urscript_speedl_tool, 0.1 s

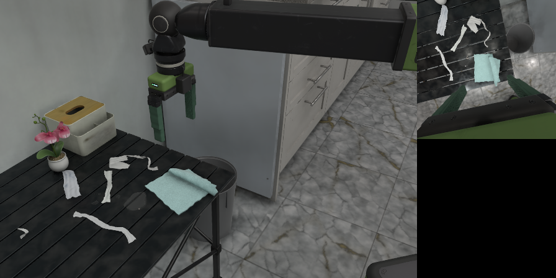R -92 493 793, 0 100 0, 57 0 82, 110. Camera 1208, -1 56 83, 100 2 0

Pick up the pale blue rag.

speedl(in_tool([0.003, 0.004, 0.089, 0.00, 0.00, 0.00]), a=5)
rq_move(0)
